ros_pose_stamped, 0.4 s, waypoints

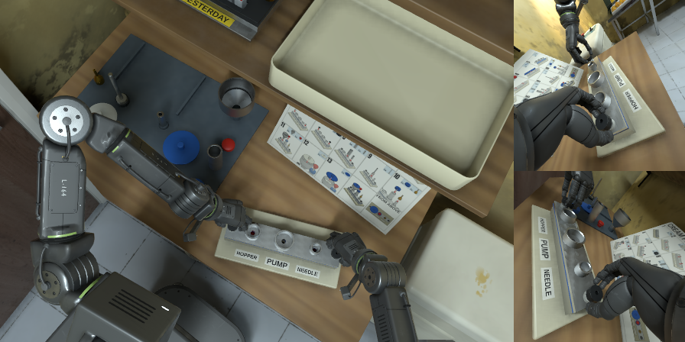R 494 -210 94, 0 1 -100, 44 90 0, 31, tips 12 17 104, 20 61 105, 5 61 105, -9 34 55, -18 33 49. L 389 40 94, 0 0 -100, -55 83 1, 31, tips 13 -17 105, 19 -61 106, 5 -61 105, -8 -33 55, -18 -33 50. Base. Camera 182 -125 1251, 29 17 -94, 60 -80 5
right_pose: {position: {x: 0.4942, y: -0.2101, z: 0.0941}, orientation: {x: -0.224, y: -0.975, z: -0.003, w: 0.002}}
right_gripper: {position: 0.0312}
right_thumb: {thumb_x: 0.0121, thumb_y: 0.0173, thumb_z: 0.1041}
right_index: {index_x: 0.0201, index_y: 0.0613, index_z: 0.1054}
right_middle: {middle_x: 0.0053, middle_y: 0.0609, middle_z: 0.1054}
right_ring: {ring_x: -0.0085, ring_y: 0.0341, ring_z: 0.0553}
right_little: {little_x: -0.0184, little_y: 0.0331, little_z: 0.0493}
left_pose: {position: {x: 0.3886, y: 0.0399, z: 0.0939}, orientation: {x: 0.289, y: -0.957, z: -0.002, w: 0.001}}
left_gripper: {position: 0.0312}
left_thumb: {thumb_x: 0.0128, thumb_y: -0.0174, thumb_z: 0.1048}
left_index: {index_x: 0.0194, index_y: -0.0614, index_z: 0.1057}
left_middle: {middle_x: 0.0053, middle_y: -0.0610, middle_z: 0.1055}
left_ring: {ring_x: -0.0080, ring_y: -0.0334, ring_z: 0.0553}
left_little: {little_x: -0.0179, little_y: -0.0328, little_z: 0.0500}
base: {forward: 0.0000, left: 0.0000, turn_left: 0.000}

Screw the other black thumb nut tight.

right_pose: {position: {x: 0.4936, y: -0.2111, z: 0.0936}, orientation: {x: 0.116, y: -0.993, z: -0.001, w: 0.001}}
right_gripper: {position: 0.0252}
right_thumb: {thumb_x: 0.0131, thumb_y: 0.0224, thumb_z: 0.1036}
right_index: {index_x: 0.0196, index_y: 0.0581, index_z: 0.1049}
right_middle: {middle_x: 0.0053, middle_y: 0.0577, middle_z: 0.1049}
right_ring: {ring_x: -0.0086, ring_y: 0.0341, ring_z: 0.0548}
right_little: {little_x: -0.0178, little_y: 0.0331, little_z: 0.0498}
left_pose: {position: {x: 0.3889, y: 0.0379, z: 0.0940}, orientation: {x: 0.594, y: -0.804, z: -0.002, w: 0.001}}
left_gripper: {position: 0.0250}
left_thumb: {thumb_x: 0.0128, thumb_y: -0.0209, thumb_z: 0.1043}
left_index: {index_x: 0.0194, index_y: -0.0589, index_z: 0.1052}
left_middle: {middle_x: 0.0053, middle_y: -0.0589, middle_z: 0.1050}
left_ring: {ring_x: -0.0080, ring_y: -0.0334, ring_z: 0.0551}
left_little: {little_x: -0.0177, little_y: -0.0330, little_z: 0.0501}
